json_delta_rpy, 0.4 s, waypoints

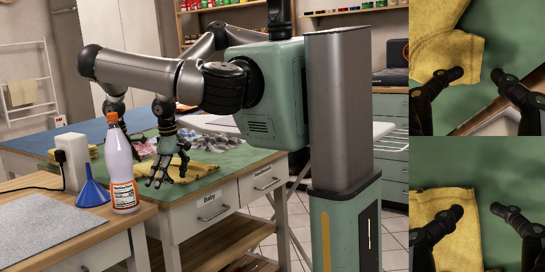R 415 109 890, 0 -6 -100, 0 100 -6, 32, tips 0 -26 145, 23 102 129, 0 24 147, -23 102 130. L 613 164 889, 4 -6 -100, -56 82 -7, 32, tips 0 26 145, 23 -99 132, 0 -24 147, -23 -102 129. Base. Camera -607 1011 1347, 68 -70 -24, -73 -67 -10

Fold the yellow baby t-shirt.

{"right": {"position": {"x": 0.3, "y": -3.1, "z": -13.8}, "rotation": {"roll": 0.1, "pitch": 0.0, "yaw": 0.0}, "grip": 0.26, "thumb": {"thumb_x": 0.0, "thumb_y": 0.1, "thumb_z": 0.1}, "index": {"index_x": 0.0, "index_y": 0.2, "index_z": 0.1}, "middle": {"middle_x": 0.0, "middle_y": 0.0, "middle_z": 0.5}, "ring": {"ring_x": 0.0, "ring_y": 1.4, "ring_z": -1.0}}, "left": {"position": {"x": 0.5, "y": -1.7, "z": -12.5}, "rotation": {"roll": 0.0, "pitch": -0.1, "yaw": 0.0}, "thumb": {"thumb_x": 0.0, "thumb_y": -0.2, "thumb_z": 0.0}, "index": {"index_x": 0.0, "index_y": -3.1, "index_z": -3.2}, "middle": {"middle_x": 0.0, "middle_y": 0.1, "middle_z": 0.1}, "ring": {"ring_x": 0.0, "ring_y": -0.3, "ring_z": -0.3}}}
